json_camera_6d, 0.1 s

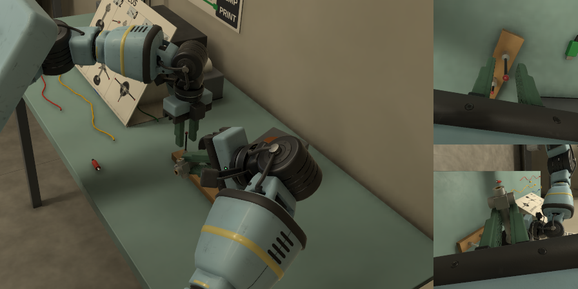R -41 31 851, -69 -1 73, -27 -92 -27, 12. L -74 -15 1223, -8 81 58, 73 -35 58, 30. Base. Camera 779, 8 -81 -58
{"right": {"position": [-0.041, 0.031, 0.851], "rotation": [-0.673, 0.384, -0.632, -0.272, -0.923, -0.272], "gripper": 0.012}, "left": {"position": [-0.074, -0.015, 1.223], "rotation": [-0.674, -0.475, 0.566, 0.734, -0.349, 0.582], "gripper": 0.030}, "base": [0.000, 0.000, 0.000]}

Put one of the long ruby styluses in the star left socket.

{"right": {"position": [-0.041, 0.031, 0.850], "rotation": [-0.673, 0.386, -0.631, -0.273, -0.922, -0.273], "gripper": 0.000}, "left": {"position": [-0.076, 0.007, 1.238], "rotation": [-0.674, -0.474, 0.566, 0.734, -0.350, 0.582], "gripper": 0.030}, "base": [0.000, 0.000, 0.000]}
